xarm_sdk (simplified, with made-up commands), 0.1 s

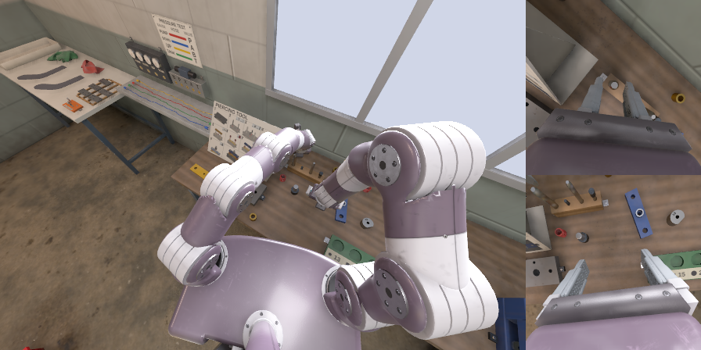R 365 -141 241, 40 -13 -90, -30 -95 0, 94. L 644 -18 157, 46 8 -88, 17 -99 -1, 38. Base. Camera 11 14 886, 53 12 -84, 21 -98 0
right.set_servo_cartesian([365.3, -140.6, 241.1, 179.9, -25.2, -17.6])
right.set_gripper_position(850)
left.set_servo_cartesian([644.4, -18.5, 156.8, -179.6, -27.8, 9.6])
left.set_gripper_position(342)
base.move(0.0, 0.0, 0.0)

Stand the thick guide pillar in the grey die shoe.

right.set_servo_cartesian([365.6, -140.7, 241.0, 179.8, -25.2, -17.6])
left.set_servo_cartesian([654.1, -20.3, 128.6, -179.7, -27.9, 9.6])
